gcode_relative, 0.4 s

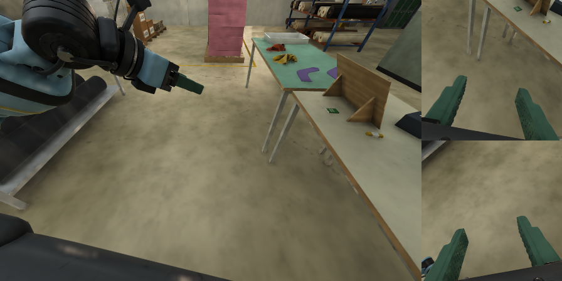R 468 -336 403, 45 62 -64, 81 -58 0, 60. L 509 128 389, 63 -53 -57, -64 -77 1, 60. Base. Camera 180 15 544, 70 13 -71, 18 -98 0

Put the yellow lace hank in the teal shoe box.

M100 (base) 60.8 48.3 -7.3
